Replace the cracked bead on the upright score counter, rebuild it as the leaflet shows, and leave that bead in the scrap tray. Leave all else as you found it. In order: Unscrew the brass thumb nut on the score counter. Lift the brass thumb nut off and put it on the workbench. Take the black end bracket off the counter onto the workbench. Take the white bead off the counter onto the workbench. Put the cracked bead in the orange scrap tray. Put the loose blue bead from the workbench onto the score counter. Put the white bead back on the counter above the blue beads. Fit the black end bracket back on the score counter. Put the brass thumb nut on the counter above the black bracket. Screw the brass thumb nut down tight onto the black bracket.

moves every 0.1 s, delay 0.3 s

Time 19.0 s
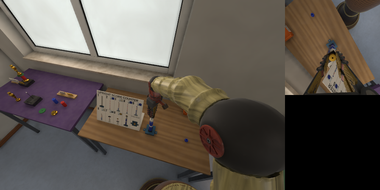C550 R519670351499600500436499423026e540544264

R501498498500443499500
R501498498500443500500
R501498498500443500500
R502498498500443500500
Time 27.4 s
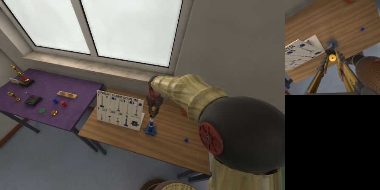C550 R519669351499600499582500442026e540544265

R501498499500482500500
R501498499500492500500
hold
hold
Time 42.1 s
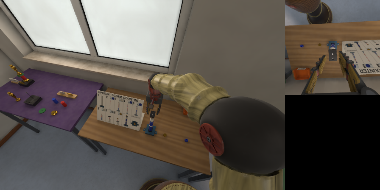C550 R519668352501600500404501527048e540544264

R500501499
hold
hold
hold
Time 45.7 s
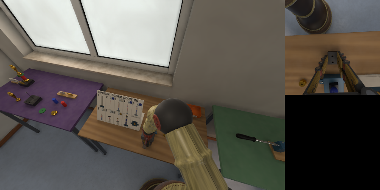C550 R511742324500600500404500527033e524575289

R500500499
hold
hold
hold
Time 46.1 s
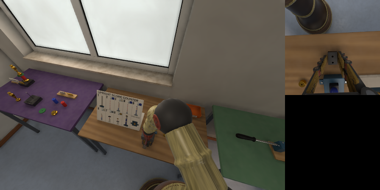C550 R512743324500600500404500527044e524576289

R501496499
R501493499
R500484499
R500475499
R501462501501499500500
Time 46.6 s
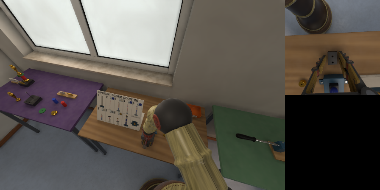C550 R512742324500600500404500527047e524576289

R502454503
R502447506500497500500
R503445508499496500497
R503443511499496500500
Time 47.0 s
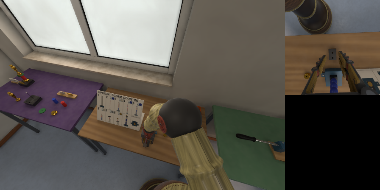C550 R512731325500600501404500526047e526568284

R503443511499496500500
R503443510500496499500
R503443510500496499500
R503442510499496500500
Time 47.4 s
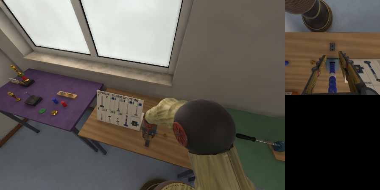C550 R513708329499600501402499521046e532555272

R504443512499496500500
R505445516500496499500
R506449521500496499497
R508457527499497500500
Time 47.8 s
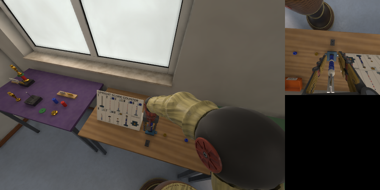C550 R514685333499600501401499515044e537545261

R509470532499497500500
R508493529500497500500
R507516522
R504534510
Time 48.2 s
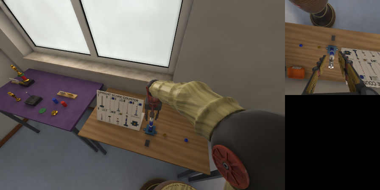C550 R517665343499600500401499510044e540541257

R501541502
R500542498
R500538498
R501528498
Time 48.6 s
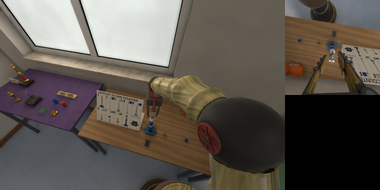C550 R519674351500600500400500508041e539545265

R501520498500499500478
R500510499
R500504498
R500500498
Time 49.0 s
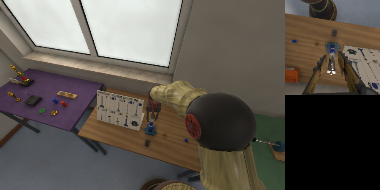C550 R519688351500600500400500508041e537550272

hold
hold
hold
hold
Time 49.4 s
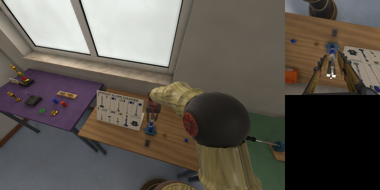C550 R519691351500600500400500507035e537552274

hold
R501497499
R501494499501500500490
R500486499
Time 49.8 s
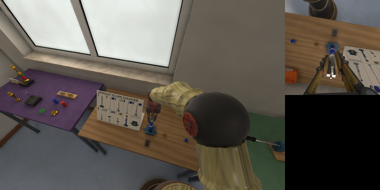C550 R519691351500600500400500507027e537552274

R500477499
R500466499
R501459499
R500455499
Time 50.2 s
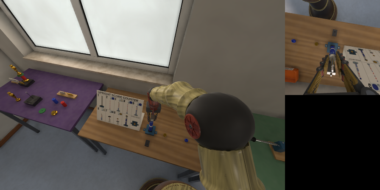C550 R519687351500600500400500507026e537551273

R502455500
R509458502
R520465505
R533483509
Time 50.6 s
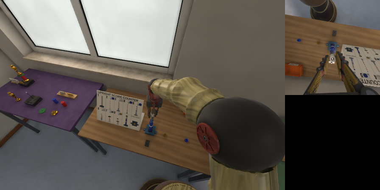C550 R519671351500600501400500507026e539545265

R541503512
R539524511
R531538509
R522547505
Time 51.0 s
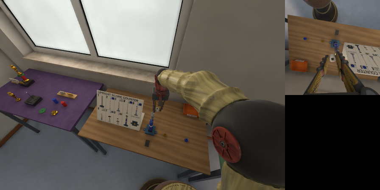C550 R529661354499600500400499507026e543542262

R516551502
R513553501
R512553501
R512553502
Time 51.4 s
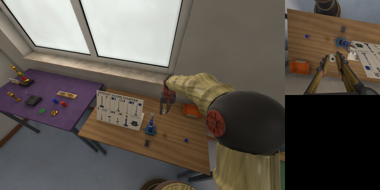C550 R540677358499600500400499507026e546547270

R512553502
R512554501
R512554501
R511553502
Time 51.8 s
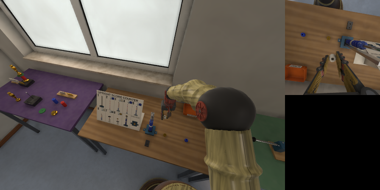C550 R546700360500600500400500507026e548557282

R511551502
R508547500
R505541499
R503531499
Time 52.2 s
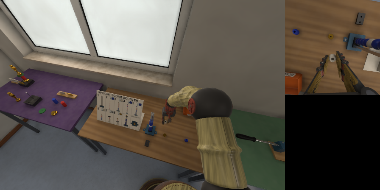C550 R550723361500600500400500507026e550570294

R501522499
R500512499
R500507498500500500514
R500503498
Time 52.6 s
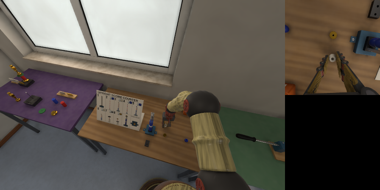C550 R553739361500600500400500507026e552582302

hold
R500500499
hold
hold
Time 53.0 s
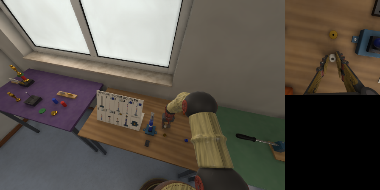C550 R553742362500600500400500507027e552585304

hold
hold
hold
R500496499
R500493499
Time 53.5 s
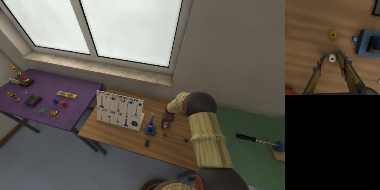C550 R553743361500600500400500507040e552585304

R500484499
R500474498
R498461496
R495452493
R492446489
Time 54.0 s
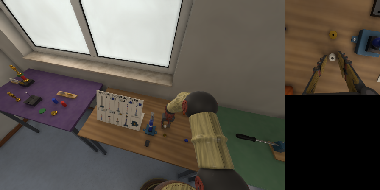C550 R552740361500600500400500507040e552583303

R489444486
R487443485
R487443485
R488443485
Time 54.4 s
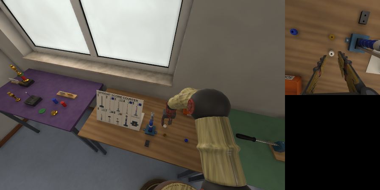C550 R551722359500600501400500507040e550570293

R488444485
R488444485
R488444485
R486444486
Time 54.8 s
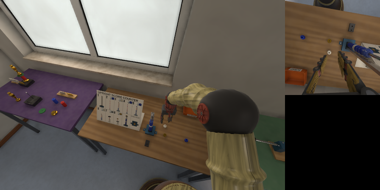C550 R545699353500600501400500507040e548555278

R482446488
R474454494
R465464501
R459481509
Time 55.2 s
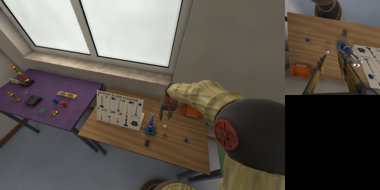C550 R540676348500600501400500507040e547544263

R460499512
R472521509
R486536504
R496545499
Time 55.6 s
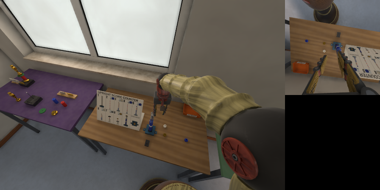C550 R526661349500600501400500507040e543541258

R500547498
R501545498
R500541498
R500531498
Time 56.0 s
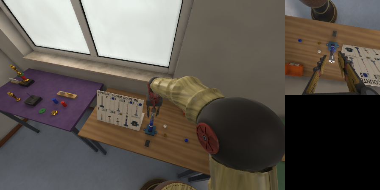C550 R519675351500600500400500507040e539546266

R501521498501500500479
R501510498
R501504497
hold
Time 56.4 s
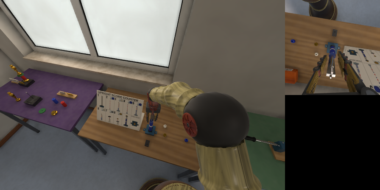C550 R519692351500600499400500507040e537553275

R500499499
hold
hold
hold
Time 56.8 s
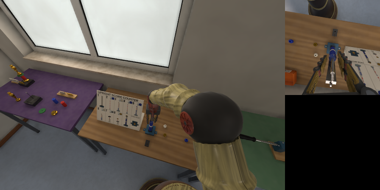C550 R519695351500600500400500507037e536554276

hold
R501497498
R501494498500500500490
R501486499
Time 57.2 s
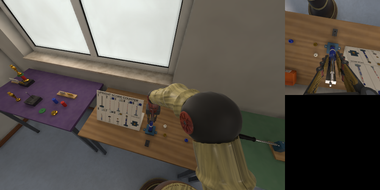C550 R519695351500600500400500507027e536554276

R500477499
R500467499
R500459499
R500454499
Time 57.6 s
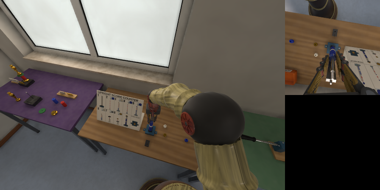C550 R519693351500600500400500507026e537553275

R501453499
R502454500
R506457502
R518470508
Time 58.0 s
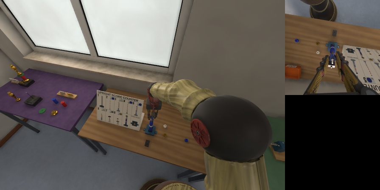C550 R519678351500600501400500507026e538547267

R532485514
R541502518
R544515519
R544523519
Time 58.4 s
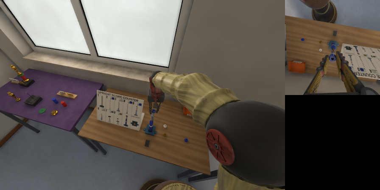C550 R522661353500600501400500507026e541542262

R543526519
R544526519
R544527519
R544527519
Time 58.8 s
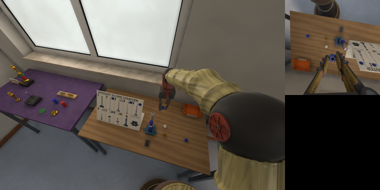C550 R539666361499600499400499507026e546546269

R544527519
R544526519
R544526519
R544527519
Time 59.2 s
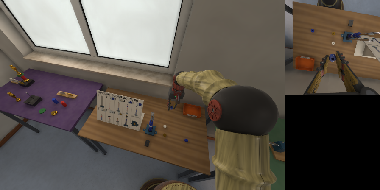C550 R557678369499600499400499507026e553553280

R544527520
R544527520
R544527520
R544527519
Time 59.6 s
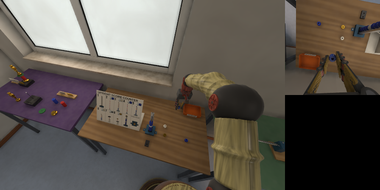C550 R576690378499600499400499507026e562563291

R544527519
R544526520
R543527519
R542526519
